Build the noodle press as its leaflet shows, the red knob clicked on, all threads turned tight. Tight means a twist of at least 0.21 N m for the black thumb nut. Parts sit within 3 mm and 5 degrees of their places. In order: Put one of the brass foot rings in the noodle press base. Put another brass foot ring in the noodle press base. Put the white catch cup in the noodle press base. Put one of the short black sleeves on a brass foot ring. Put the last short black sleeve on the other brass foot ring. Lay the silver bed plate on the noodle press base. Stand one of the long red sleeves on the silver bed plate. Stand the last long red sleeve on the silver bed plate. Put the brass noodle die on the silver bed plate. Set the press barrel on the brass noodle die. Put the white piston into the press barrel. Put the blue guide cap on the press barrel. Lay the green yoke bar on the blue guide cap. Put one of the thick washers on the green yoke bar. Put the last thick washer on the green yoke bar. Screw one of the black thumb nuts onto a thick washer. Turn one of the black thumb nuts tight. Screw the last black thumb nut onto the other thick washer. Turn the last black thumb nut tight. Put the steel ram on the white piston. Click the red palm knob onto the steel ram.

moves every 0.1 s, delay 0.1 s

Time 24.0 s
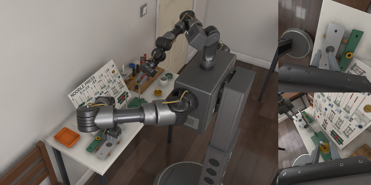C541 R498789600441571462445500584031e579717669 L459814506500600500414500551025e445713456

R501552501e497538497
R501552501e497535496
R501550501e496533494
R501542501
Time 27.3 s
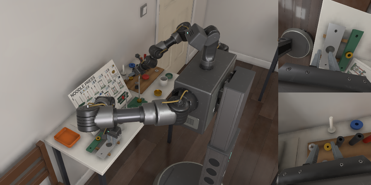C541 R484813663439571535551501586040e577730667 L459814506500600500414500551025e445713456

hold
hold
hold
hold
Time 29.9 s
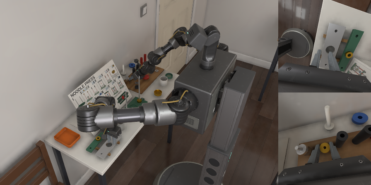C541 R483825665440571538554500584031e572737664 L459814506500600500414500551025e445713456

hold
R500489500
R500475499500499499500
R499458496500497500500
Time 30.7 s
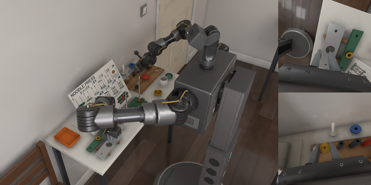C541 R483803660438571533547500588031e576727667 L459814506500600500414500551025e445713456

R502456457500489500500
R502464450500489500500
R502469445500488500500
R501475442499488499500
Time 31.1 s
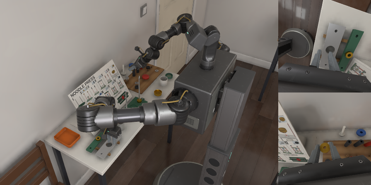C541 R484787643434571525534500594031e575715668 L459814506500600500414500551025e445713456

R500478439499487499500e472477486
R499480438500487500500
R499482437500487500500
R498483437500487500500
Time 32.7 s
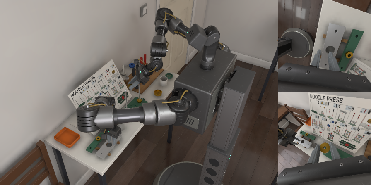C541 R484766571430571491487500599031e536690633 L459814506500600500414500551025e445713456

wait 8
R501499500
hold
hold
hold
R493501499
R487502498
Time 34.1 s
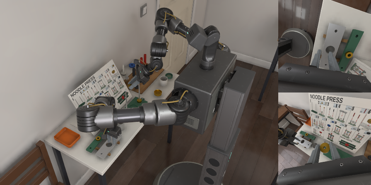C541 R484766571430571491487500599031e536690633 L459814506500600500414500551025e445713456

R484503498
R486502498
R490501499
R494501499
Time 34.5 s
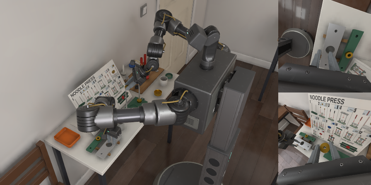C541 R479767570430571491487500599031e535693633 L459814506500600500414500551025e445713456

R497503499
R499505499
R500506500
R501506500
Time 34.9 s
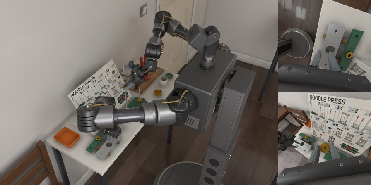C541 R477768570430571491487500599031e534695633 L459814506500600500414500551025e445713456

R501504501
hold
hold
hold
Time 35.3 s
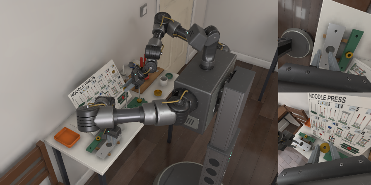C541 R477770570430571491487500599031e534697633 L459814506500600500414500551025e445713456

R501510500
R501521500
R501534501e494529501
R501542501e497537504
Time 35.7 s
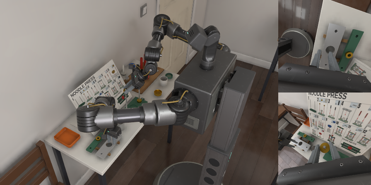C541 R477777570430571491487500599031e533703634 L459814506500600500414500551025e445713456

R501548501e499545506
R501551500
R501552500
R501552501
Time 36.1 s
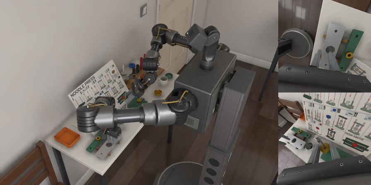C541 R477794570430571491487500599031e533716635 L459814506500600500414500551025e445713456

R501551501e511546505
R501550501
R501542501
R501533501
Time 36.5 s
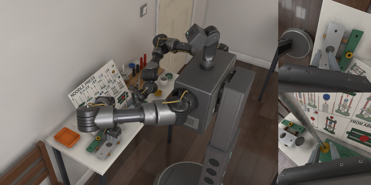C541 R477814570430571491487500599031e536735637 L459814506500600500414500551025e445713456

R501523501
R501516501501500501513
R501509501
hold
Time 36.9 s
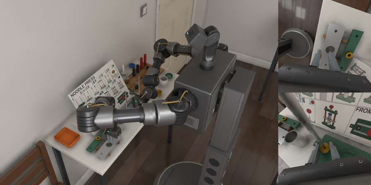C541 R477823570430571491487500599031e538743636 L459814506500600500414500551025e445713456

hold
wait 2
R500500499
R501499499
R508492500
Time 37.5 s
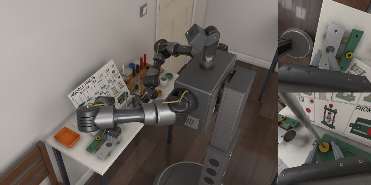C541 R477823570430570491487500599044e539744636 L459814506500600500414500551025e445713456

R516485503500500499500
R528479509500501498500e508486514
R537478515500502497533e510482518
R543481523500503497500e514480521
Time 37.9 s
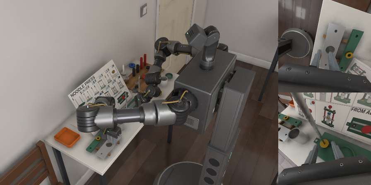C541 R485817572431572492488500599044e541739642 L459814506500600500414500551025e445713456

R545485530500504496500
R545490536501505495500
R543492540501505495500
R542495543500505494500
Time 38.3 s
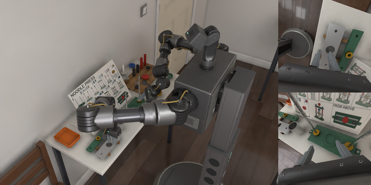C541 R500812582434575495492500600077e547733649 L459814506500600500414500551025e445713456

R540497545500505494500
R538499547500506494500e554490534
R536500548500506495500e562490532
R534500548500506495500e567492528
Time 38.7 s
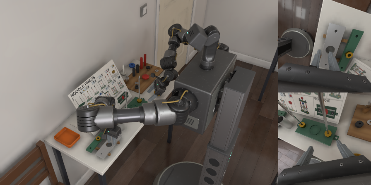C541 R516810599439579499499500600077e565729662 L459814506500600500414500551025e445713456

R533501549500505494500
R530500551500505495500
R528501552500506495500
R526501553500506495500
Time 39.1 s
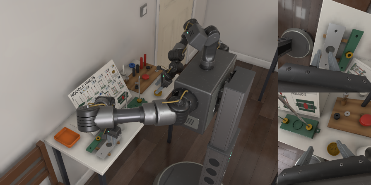C541 R531810621446584504507500600077e600726673 L459814506500600500414500551025e445713456

R524500553500505496500
R522499553500505497500e554488499
R520500551500504497500
R514500540499503498500
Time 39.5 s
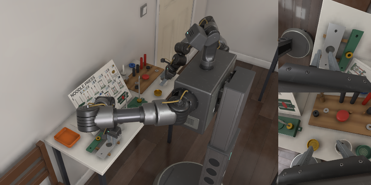C541 R539810639450587507514500599077e617722673 L459814506500600500414500551025e445713456

R510501529500502498500
R504501516
hold
R500500501
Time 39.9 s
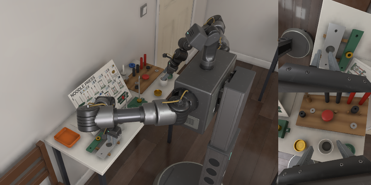C541 R543811652453588508517500599077e627721672 L459814506500600500414500551025e445713456

hold
hold
R499508499
R499517499
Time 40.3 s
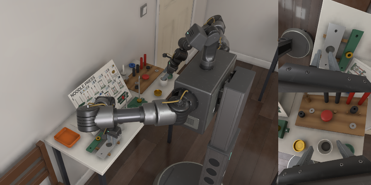C541 R543811652453588508517500599077e627721672 L459814506500600500414500551025e445713456

R499522499
R500522500
R500519500
R501514499
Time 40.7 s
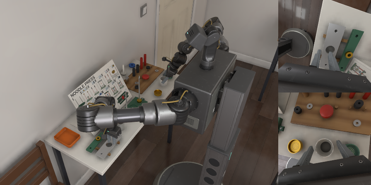C541 R543819652453588508517500599077e624724672 L459814506500600500414500551025e445713456

R500508499
hold
R500500500
R501499500500500500467
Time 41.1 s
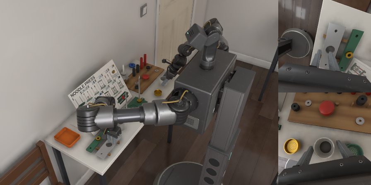C541 R543822652453588508517500599077e623727672 L459814506500600500414500551025e445713456

hold
R500500500
hold
hold
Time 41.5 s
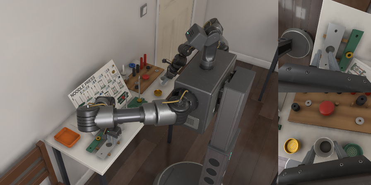C541 R543822652453588508517500599056e623726672 L459814506500600500414500551025e445713456

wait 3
R500492500
R498485499
R492482491500501500500e491490503
R486485480500502500500e475493503
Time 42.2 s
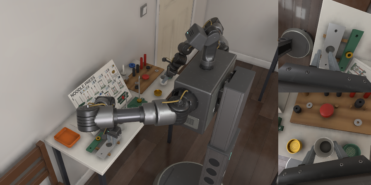C541 R543818652453588508517500599056e624725672 L459814506500600500414500551025e445713456

R477486467500503500500e456494505
R472488458500503500500e439496501
R471489452500503500500e425493498
R471490449500504500500e412492490
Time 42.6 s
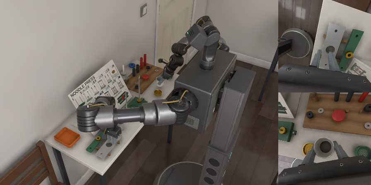C541 R532813636453588510521500598056e601722673 L459814506500600500414500551025e445713456

R473492448500505499500e400489478
R474493446500505499500e392485464
R475495446500504500500e390481448
R475497446500504500500e395479434
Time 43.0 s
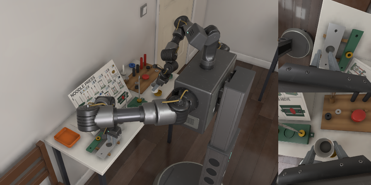C541 R523810618454588513526500596056e572719666 L459814506500600500414500551025e445713456

R476499446500505499500e407482423
R474498447501505500500e423486421
R470503450500504500500e443495430
R465506456500503500500
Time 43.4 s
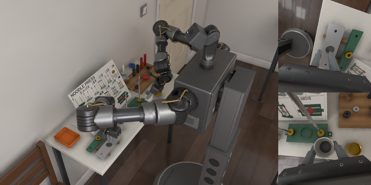C541 R513810597455588516532499595056e536712639 L459814506500600500414500551025e445713456

R458508468500503500500
R454506480500503500500
R461507491
R471505499
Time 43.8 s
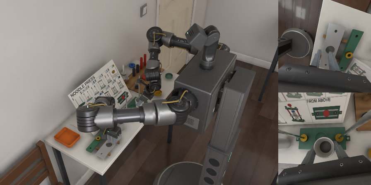C541 R495813585456588518536499593056e524715621 L459814506500600500414500551025e445713456

R481504502
R489503503
hold
R499500501500501501500
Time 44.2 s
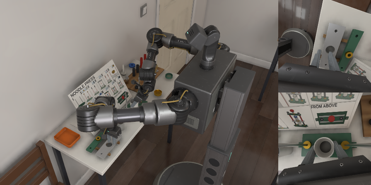C541 R489815586456588518536499593056e525716622 L459814506500600500414500551025e445713456

hold
hold
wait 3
R499501501
R497503502
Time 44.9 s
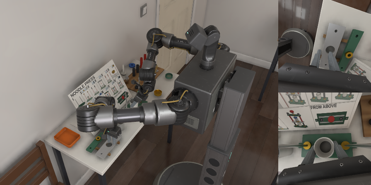C541 R489815586455588518536500593056e525716622 L459814506500600500414500551025e445713456

R497503502
R498503501
R499503500
R500504500
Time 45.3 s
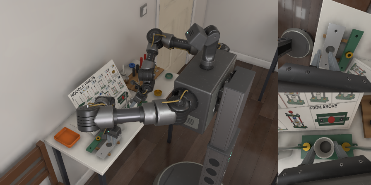C541 R488816586455588518537500593056e525718623 L459814506500600500414500551025e445713456

R500505500
R500505501
R500503501
hold
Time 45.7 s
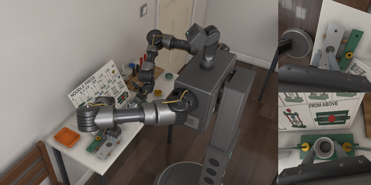C541 R488818586455588518537500593056e525719623 L459814506500600500414500551025e445713456

hold
R500501500500500500513
hold
hold
hold
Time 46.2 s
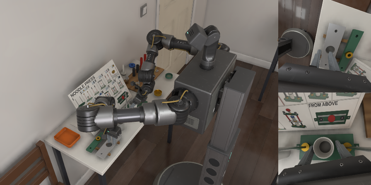C541 R488818586455588518537500593069e525719623 L459814506500600500414500551025e445713456

R502498499
R506489498
R511479496
R517471496e499473496
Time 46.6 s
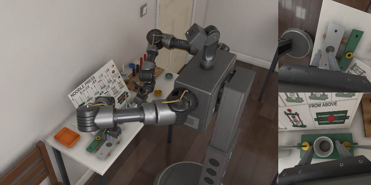C541 R489816586455588518537500593069e525718623 L459814506500600500414500551025e445713456

R523468498e499469495
R531468508501499501500e504468502
R537471521501499502473e510469511
R536478536501499503500e519479527
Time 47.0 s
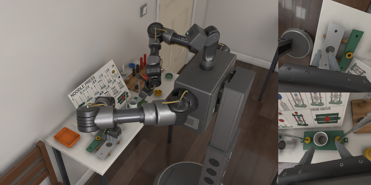C541 R499803587454587518536500593069e525707622 L459814506500600500414500551025e445713456

R529485548501500503500
R519493556502500503500
R510498559502499504500
R503502560501499504500
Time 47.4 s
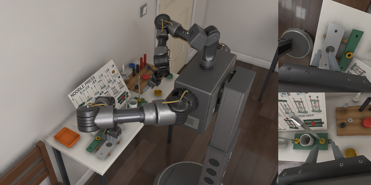C541 R509798606450584519535499594042e537702638 L459814506500600500414500551025e445713456

R498503560501499504500
R494504561502499505500
R491505560502499505500e576524538
R488506560502499505500e567522527
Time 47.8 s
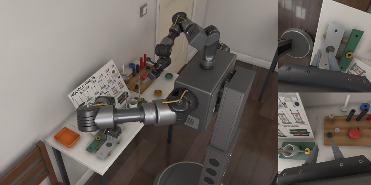C541 R508800629445581520534500594042e567711664 L459814506500600500414500551025e445713456

R486505559501499505500e555516518
R486504559501499506500e547514513
R485504559502499506500e534511507
R485504559502499506500
